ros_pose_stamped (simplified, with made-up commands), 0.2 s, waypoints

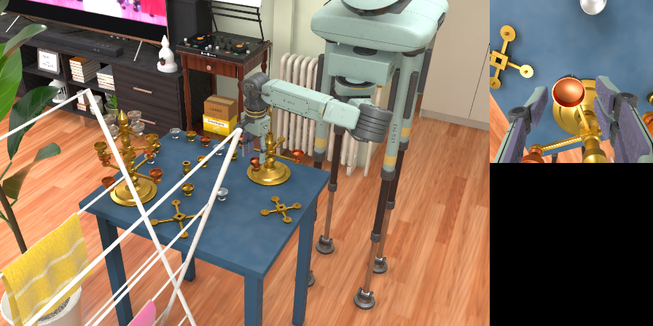R 524 -219 142, 0 0 -100, -33 -94 0, 54. Base. Camera 1770 405 1044, -73 -39 -56, -47 88 0
pose: {position: {x: 0.5236, y: -0.2195, z: 0.1423}, orientation: {x: 0.986, y: -0.168, z: -0.001, w: 0.000}}
gripper: {position: 0.0544}
base: {forward: 0.0000, left: 0.0000, turn_left: 0.000}

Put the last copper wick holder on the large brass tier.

pose: {position: {x: 0.5161, y: -0.2687, z: 0.1502}, orientation: {x: 0.989, y: -0.146, z: -0.023, w: 0.002}}
base: {forward: 0.0000, left: 0.0001, turn_left: 0.000}
